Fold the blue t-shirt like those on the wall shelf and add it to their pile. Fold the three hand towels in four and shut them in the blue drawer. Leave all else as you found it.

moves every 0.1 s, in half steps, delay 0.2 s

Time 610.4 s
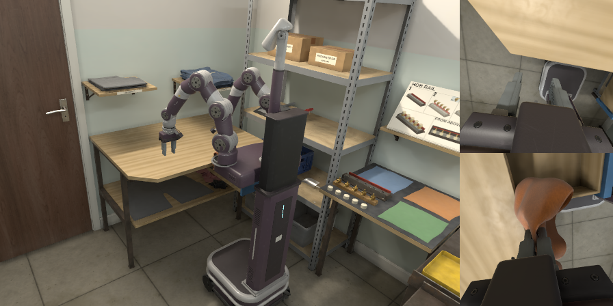C525 R506714712502600498562497422009e535595700 L430699659497600504578500562045e474589636

R476512534500500500500
R473508537
R470508538
R469510540
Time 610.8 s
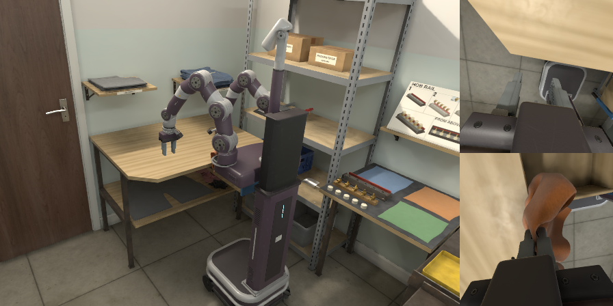C525 R501718719502600497562496422009e531600704 L430699659497600504578500562045e474589636

R471510541500502500500
R470510542
R469510540500502500500
R470512538498500499500
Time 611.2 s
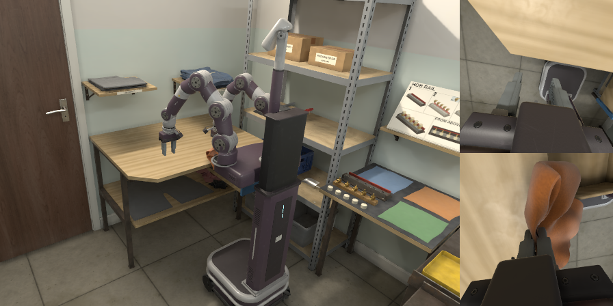C525 R494720728503600496562495422009e527606709 L430699659497600504578500562045e474589636

R472512536
R474512536497502500500
R477514533497502498500
R478514531497500498500
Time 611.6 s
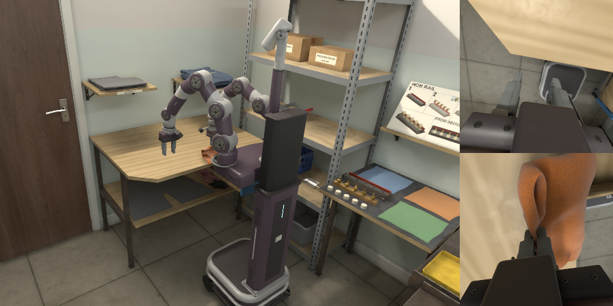C525 R488723735504600495562493422009e524613714 L430699659497600504578500562045e474589636

R479514529497500498500
R484510523
R488506516498502499500
R496502509
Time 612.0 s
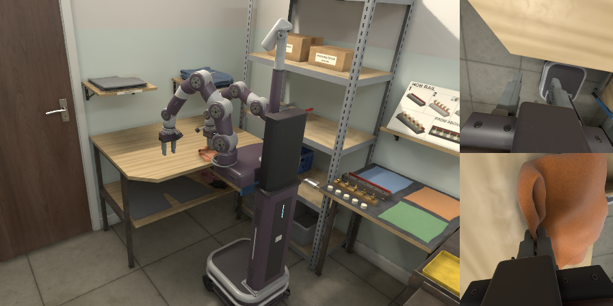C525 R483726741506599492562490422009e521620718 L430699659497600504578500562045e474589636

R500500503
R503500500500498500500
hold
hold
